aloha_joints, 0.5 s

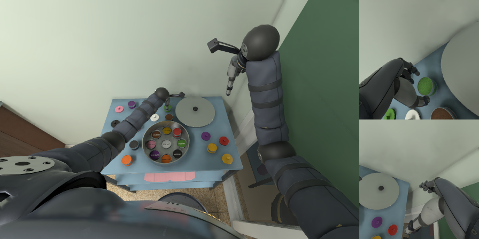R joints 52 1 -29 103 8 -115 32, 574 -54 372, 0 0 -100, 100 0 0, 96, tips 15 -12 123, 21 106 124, 4 106 125, -13 107 122, -28 104 102. L joints 32 18 -28 69 4 -63 44, 653 255 55, 0 1 -100, -94 -35 0, 38, tips 15 -10 125, 15 -83 126, 6 -43 74, -10 -41 66, -22 -40 59. Torso joints 839. Base. Camera 119 20 719, 55 15 -82, 27 -96 0
[0.555, 0.313, -0.492, 1.203, 0.062, -1.104, 0.770, 0.39, 0.015, -0.010, 0.125, 0.015, -0.083, 0.126, 0.006, -0.043, 0.074, -0.010, -0.041, 0.066, -0.022, -0.040, 0.059, 0.901, 0.010, -0.508, 1.792, 0.145, -2.008, 0.554, 1.00, 0.015, -0.012, 0.123, 0.021, 0.106, 0.124, 0.004, 0.106, 0.125, -0.013, 0.107, 0.122, -0.028, 0.104, 0.102, 0.839, 0.000, 0.000, 0.000]

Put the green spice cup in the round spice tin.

[0.551, 0.293, -0.498, 1.124, 0.042, -1.031, 0.781, 0.27, 0.015, -0.018, 0.125, 0.015, -0.074, 0.126, 0.006, -0.043, 0.074, -0.010, -0.041, 0.066, -0.021, -0.040, 0.059, 0.901, 0.010, -0.508, 1.791, 0.145, -2.008, 0.554, 1.00, 0.015, -0.012, 0.123, 0.021, 0.106, 0.124, 0.004, 0.106, 0.125, -0.013, 0.107, 0.122, -0.028, 0.104, 0.102, 0.839, 0.000, 0.000, 0.000]
